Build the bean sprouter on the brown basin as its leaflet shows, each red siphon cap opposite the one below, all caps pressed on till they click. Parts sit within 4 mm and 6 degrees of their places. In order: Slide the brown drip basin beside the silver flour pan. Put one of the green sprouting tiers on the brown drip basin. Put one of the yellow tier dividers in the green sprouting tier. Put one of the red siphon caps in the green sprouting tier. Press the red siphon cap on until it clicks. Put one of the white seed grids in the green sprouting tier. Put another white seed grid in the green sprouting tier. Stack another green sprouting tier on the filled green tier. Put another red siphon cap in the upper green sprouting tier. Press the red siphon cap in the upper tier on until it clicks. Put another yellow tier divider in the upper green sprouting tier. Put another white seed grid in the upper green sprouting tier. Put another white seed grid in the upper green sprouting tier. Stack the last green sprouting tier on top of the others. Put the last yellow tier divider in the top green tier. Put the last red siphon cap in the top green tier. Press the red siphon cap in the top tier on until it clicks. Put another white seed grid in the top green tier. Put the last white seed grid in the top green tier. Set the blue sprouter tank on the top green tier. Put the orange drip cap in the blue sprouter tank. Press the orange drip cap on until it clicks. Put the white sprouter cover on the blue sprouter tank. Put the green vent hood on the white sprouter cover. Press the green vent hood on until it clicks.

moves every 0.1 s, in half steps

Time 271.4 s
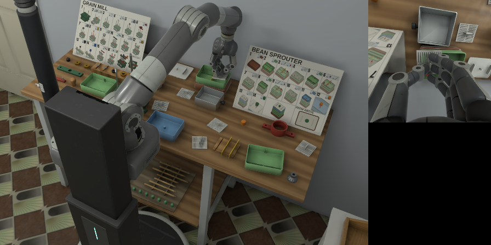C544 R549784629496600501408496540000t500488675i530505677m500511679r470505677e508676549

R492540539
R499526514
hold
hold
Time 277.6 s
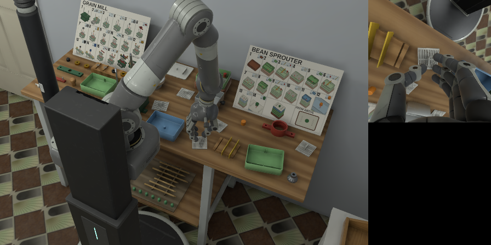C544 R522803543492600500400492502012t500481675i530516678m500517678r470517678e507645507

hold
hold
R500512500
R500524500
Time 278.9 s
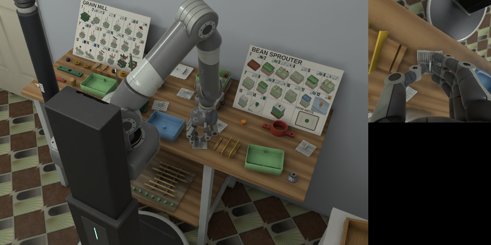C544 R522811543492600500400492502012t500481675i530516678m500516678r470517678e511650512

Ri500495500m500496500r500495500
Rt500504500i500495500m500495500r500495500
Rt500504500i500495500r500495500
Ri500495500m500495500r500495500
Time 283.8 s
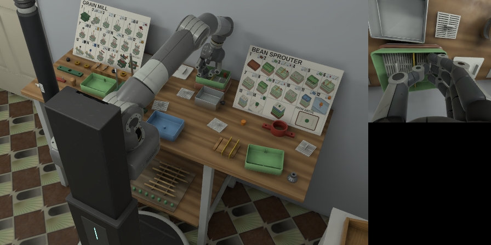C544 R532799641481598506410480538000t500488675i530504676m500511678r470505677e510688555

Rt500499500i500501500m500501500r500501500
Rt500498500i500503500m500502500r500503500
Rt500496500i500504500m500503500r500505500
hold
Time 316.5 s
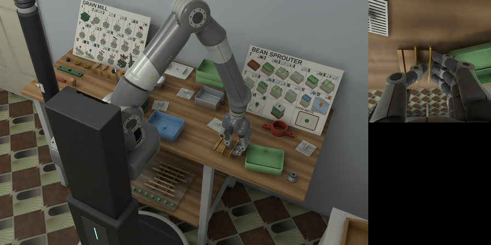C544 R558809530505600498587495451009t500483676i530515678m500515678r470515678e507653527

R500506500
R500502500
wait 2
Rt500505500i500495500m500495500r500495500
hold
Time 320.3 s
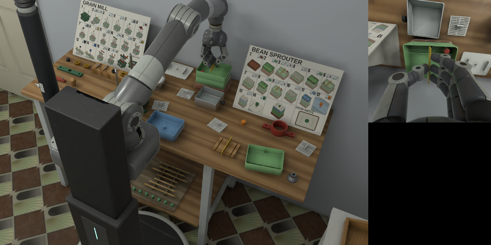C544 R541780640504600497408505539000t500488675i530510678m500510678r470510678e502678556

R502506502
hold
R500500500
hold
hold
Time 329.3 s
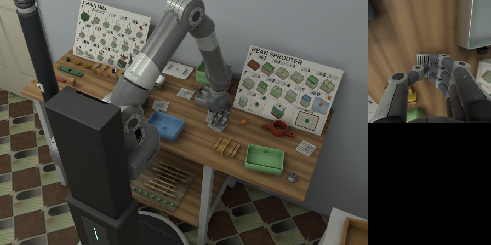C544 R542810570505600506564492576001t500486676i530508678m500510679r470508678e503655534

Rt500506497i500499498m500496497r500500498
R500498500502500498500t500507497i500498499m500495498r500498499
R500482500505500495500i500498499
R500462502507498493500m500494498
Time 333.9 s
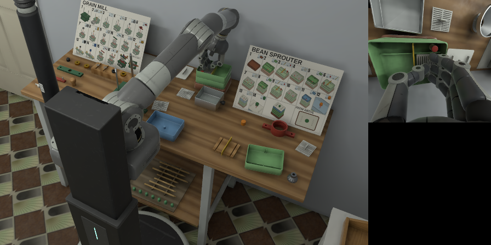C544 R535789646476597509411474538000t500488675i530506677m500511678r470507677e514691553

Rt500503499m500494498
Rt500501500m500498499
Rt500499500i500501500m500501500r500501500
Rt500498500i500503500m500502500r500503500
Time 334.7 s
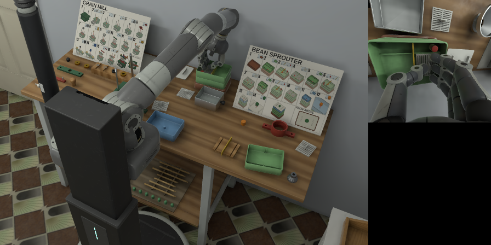C544 R535789646476597509411474537007t500485675i530510677m500515679r470511677e514691553

Rt500499500i500504501r500503501
R500492500m500500499r500503501
R500484500i500502501
R500474500i500502501
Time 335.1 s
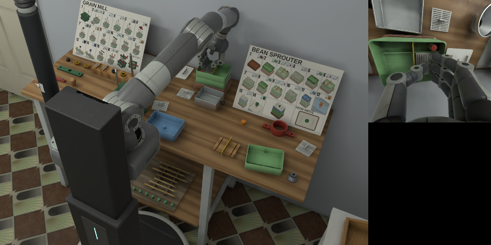C544 R535787646476597509411474537007t500484675i530513677m500515678r470513677e513690553

R498468498
R498468498
R500472500
Rt500499500
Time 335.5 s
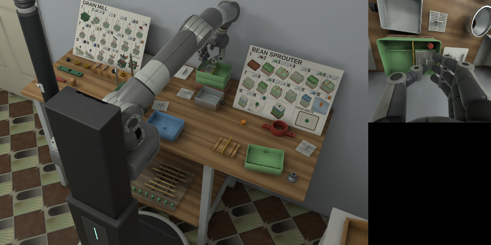C544 R535780646476597509411474537007t500484675i530514678m500515678r470514678e512686552

R500496500
hold
hold
R507480483500512500500t500498501i500502500m500502501r500503501
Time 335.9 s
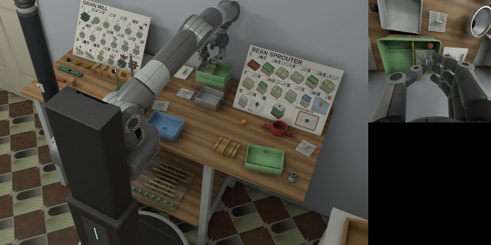C544 R535779645476597509411474539008t500483675i530514678m500515678r470514678e512686552

R517464463500526500500
R531466435498542498500t500498500i500502500m500502500
R539484416498556498500
R544498409498564498500r500501500
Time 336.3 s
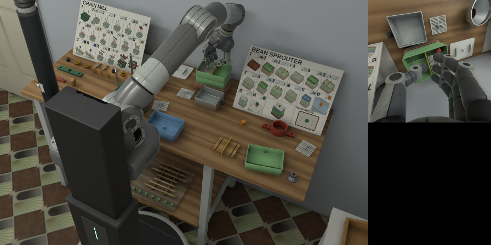C544 R542774630483597517431476568012t500481676i530516678m500516678r470516678e514671539

R549506408498566500500
R550510410496566499500
R552512412496566499500
R553514415496566499500
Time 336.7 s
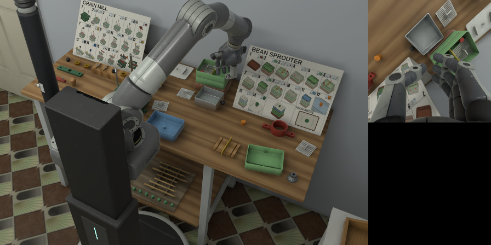C544 R554777611493598521473478594012t500481676i530517678m500517678r470517678e512658527

R555516415496566499500
R559516418496566499500
R560516420496564499500
R562516422496564501500
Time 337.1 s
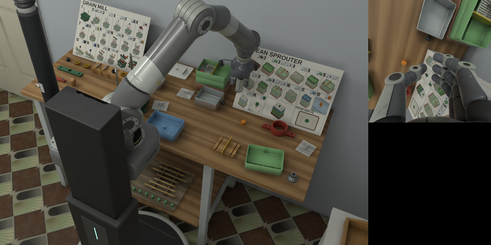C544 R568780592504598519523480595012t500481676i530517678m500517678r470517678e510653523

R564518425496566501500e503500494
R566518425496566501500
R567516426496566501500
R569516430496566501500
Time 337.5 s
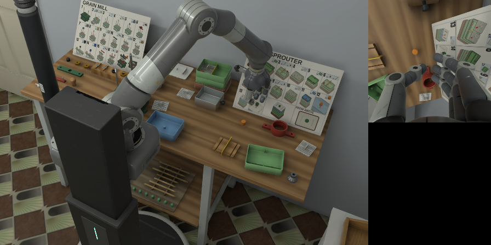C544 R581784578510599514563483576012t500481676i530517678m500517678r470517678e511655522

R570518432496566501500
R572518433498566502500
R576518433498566502500
R578516436498566502500
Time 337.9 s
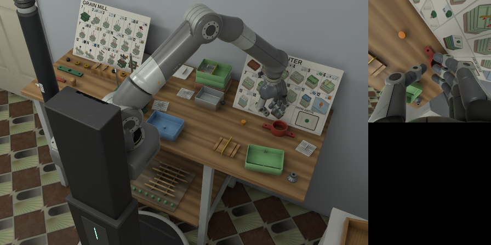C544 R600788561513599505595487529012t500481676i530517678m500517678r470517678e516661525

R579516438498564502500
R581518440500564502500
R583518441500566502500
R586518443500566502500
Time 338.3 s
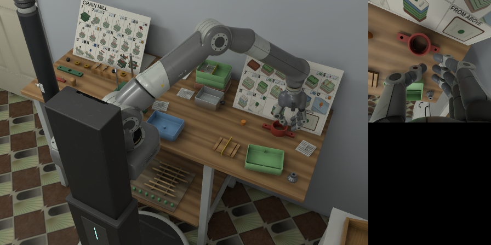C544 R618792547510599498597490479012t500481676i530517678m500517678r470517678e525674527

R586520445500562502500
R579528448502558500500
R570536457502550500500
R550542471500536500500
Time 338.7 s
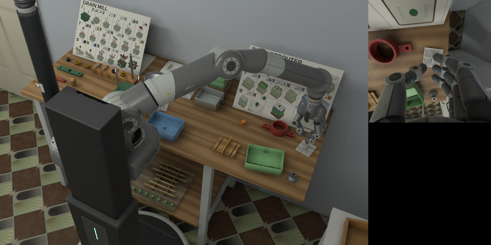C544 R633797538507600495582492443012t500481676i530517678m500517678r470517678e537697524

R531542486500520498500
R515524495500508498500
R504506499500502498500
hold
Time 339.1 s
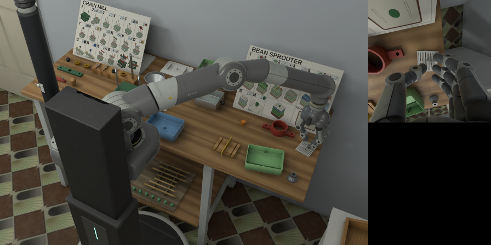C544 R638803536506600494576491435012t500481676i530517678m500517678r470517678e540707521

hold
R500510502
R498522502
R498528502
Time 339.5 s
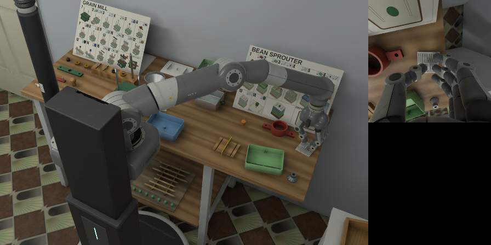C544 R637806536506600494576491436012t500481676i530517678m500517678r470517678e540708522

R500524500
R500518500
R500514500
R500508500
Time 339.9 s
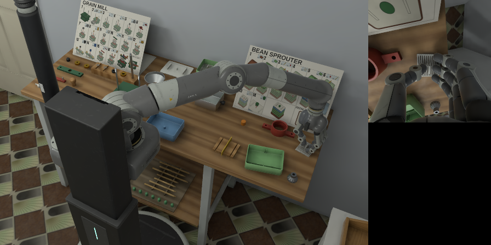C544 R637810536507600494576491436012t500481676i530517678m500517678r470517678e541711521

hold
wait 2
R500500500t500504500i500495500m500495500r500494500
hold
Rt500504500i500494500
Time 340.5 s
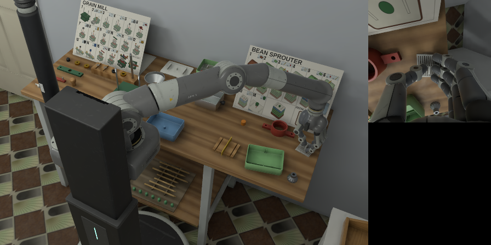C544 R638811536507600494576491436007t500483676i530514678m500514678r470513679e541711521

Rt500504500i500494500m500495500r500494500
Rt500504500i500494500m500495500r500495500
Rt500504500m500495500
Rt500501499i500499499m500499499r500499499
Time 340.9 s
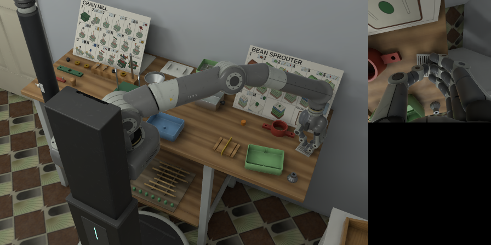C544 R638811536507600494576491436001t500486676i530507678m500510679r470508679e541711521

Rt500503498i500499498m500498498r500499498
Rt500506497i500498498m500496498r500498498
hold
R500490500498500498500r500498500
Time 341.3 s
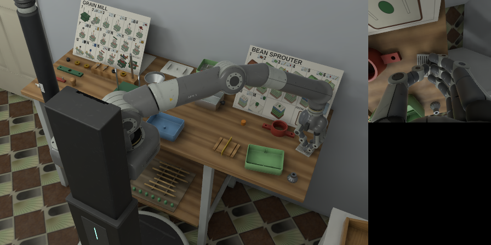C544 R638811536507600494576491436000t500488675i530506677m500511678r470506677e541711521

R498470500495500493500t500505498m500495498
R486450508496490491500m500494498
R468432520497474495500i500499500
R449432531498460500500
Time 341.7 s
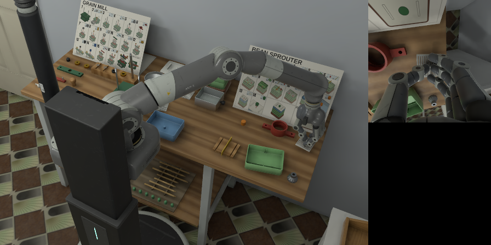C544 R634801538512599493581486443000t500488675i530505676m500511678r470505677e536696526

R433444540500446502500t500505498
R423456548499438504500
R423462552499434504500r500499500
R424466555499434504500
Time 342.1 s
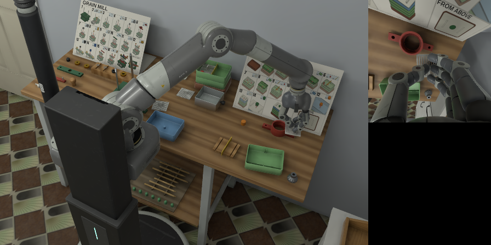C544 R618790548513599498598487486000t500488675i530504676m500511678r470505677e525674527

R426466555499434504500
R430466558499434504500m500493497
R432466558499434504500
R433468560499434504500
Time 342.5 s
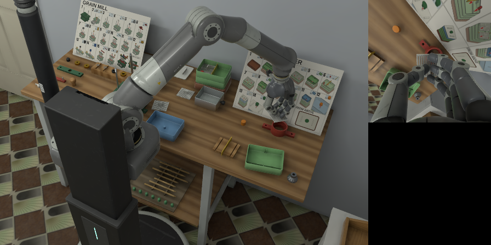C544 R602783561511599504592488536000t500488675i530504676m500511678r470504677e517662525

R435466563500434502500
R436466565498434502500
R438468565497434504500
R440468568497434504500
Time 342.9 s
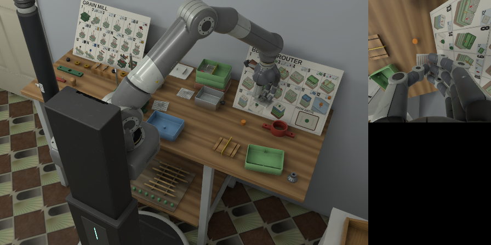C544 R587775575507599508562490578000t500488675i530504676m500511678r470504677e511655524

R444468569498436502500
R445466571498436502500
R447468573498434502500
R449468576498434502500
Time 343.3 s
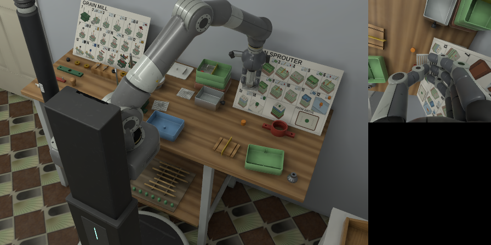C544 R575768591503600508516492598000t500488675i530504676m500511678r470504677e508654525

R451468576498434502500
R453468576498434502500
R454468579498434500500
R458478581498436500500
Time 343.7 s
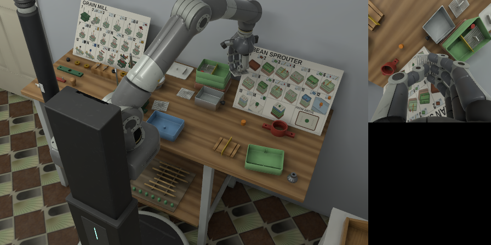C544 R564761608499600506465494593000t500488675i530504676m500511678r470504677e507656531

R460500580498438500500
R462524580498438500500
R464544581500438498500
R469556575500442498500
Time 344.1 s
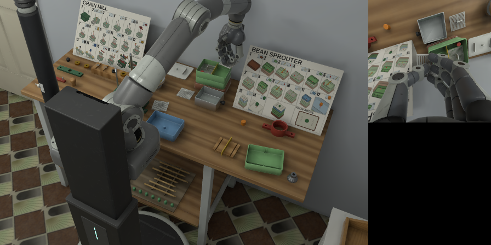C544 R555765625497600504425495566000t500488675i530504676m500511678r470504677e508667542

R472562568500448498500
R479562553500462498500
R487554534500476498500
R495538517502486498500
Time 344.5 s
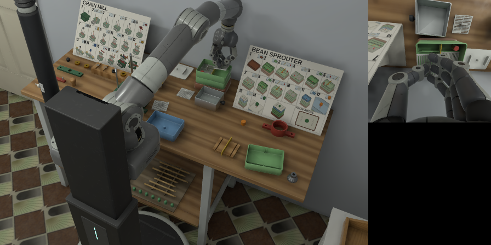C544 R550778637497600501409496541000t500488675i530504676m500511678r470504677e509680552

hold
R500502500
hold
R500500500
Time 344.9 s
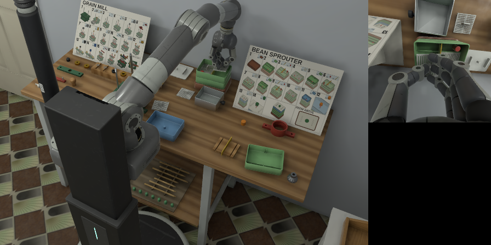C544 R550780638497600503408496538000t500488675i530504676m500511678r470504677e509681552

R502500500498502500500
R502500500496502497500
R502502502496500497500
R500504502498500498500
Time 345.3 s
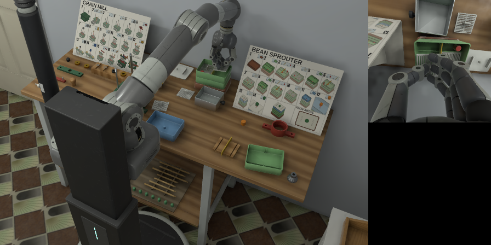C544 R550780638498600501408498539000t500488675i530504676m500511678r470504677e509682553

R500510500
R500514498
R502516498
R504516499
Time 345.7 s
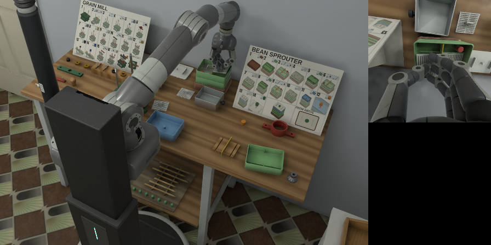C544 R550783638499600500408499539000t500488675i530504676m500511678r470504677e509684554

R504516501
R502516502
R502516502
R502514500
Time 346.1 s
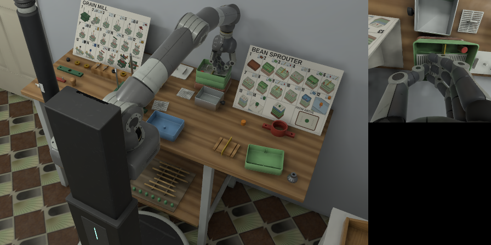C544 R551787639499600500408499539000t500488675i530504676m500511678r470504677e509686555

R502512500
R502510500
R500508500
hold
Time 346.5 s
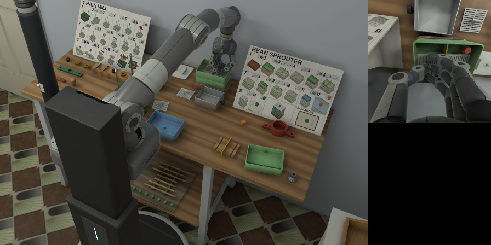C544 R551789639499600501408499539000t500488675i530504676m500511678r470504677e510687555

hold
hold
Rt500502500m500496499
Rt500501500m500499500
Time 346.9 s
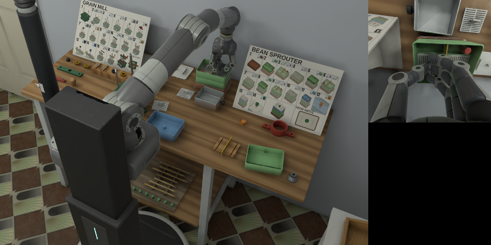C544 R551789639499600501408499539000t500487675i530504676m500511678r470504677e510687555

Rt500499500i500502500m500502500r500502500
Rt500498499i500503500m500503500r500503500
Rt500497499i500504500m500503499r500504500
hold
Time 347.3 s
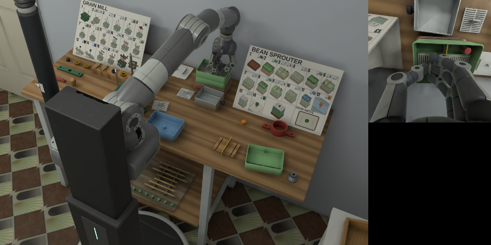C544 R551789639499600501408499539004t500486675i530507676m500513678r470506677e510687555

Rt500498500i500505500m500501500r500506500
Rt500499501i500505501r500506501
R500496500i500505501r500506501
R500488500i500504501
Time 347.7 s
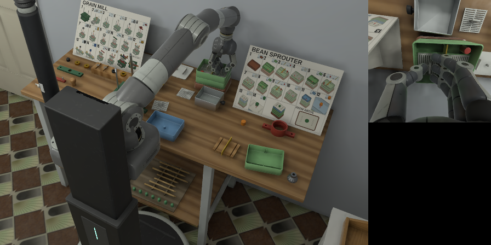C544 R551789639499600501408499539008t500484676i530512677m500515678r470513677e510687555

R500478500
R500470500i500502501
R500466500t500499500
R500468500
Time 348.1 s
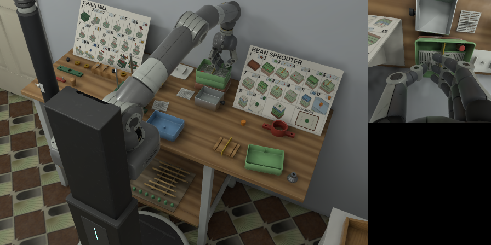C544 R551782639499600501408499539008t500484676i530515678m500515678r470514678e509684554

R500480500
R502492500
R500498500
hold
hold
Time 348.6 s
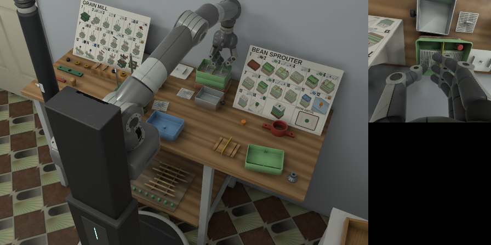C544 R551780639499600501408499539008t500483676i530515678m500515678r470514678e508683554

R498508500t500499500i500501500m500501500r500502500
R498518500
R498524500
R500526500
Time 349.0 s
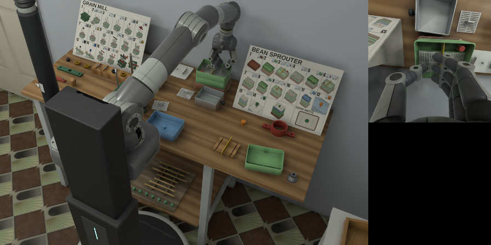C544 R551784639499600500408499539010t500482676i530516678m500515678r470516678e509684554

R500526500
R500524500
R500516500
R500512498
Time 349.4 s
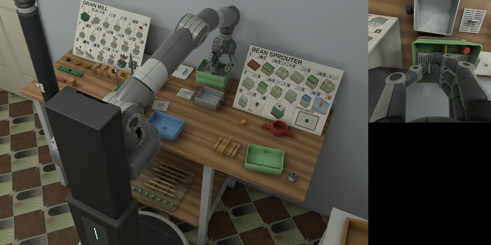C544 R551789639499600500408499539010t500482676i530516678m500515678r470516678e509687555

hold
R500502500
hold
hold
Rt500505500i500496500m500495500r500496500
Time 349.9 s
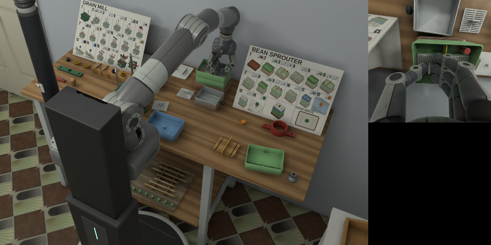C544 R551789638499600500408499539010t500482676i530515678m500515678r470516678e510687555

hold
Ri500495500m500495500r500496500
Rt500505500i500495500m500495500r500496500
Rt500499500i500496500m500495500r500496500
